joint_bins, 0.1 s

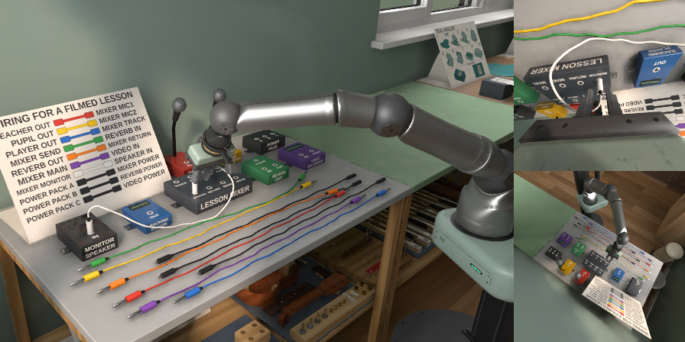R joints -3 58 -33 47 4 62 56, 763 -223 99, 18 -47 -87, 93 36 0, 24. Torso joints 328. Base. Camera 994 938 687, -28 -86 -43, -95 30 3

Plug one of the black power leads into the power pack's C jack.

128 127 128 128 128 129 128 55 128 128 128 128
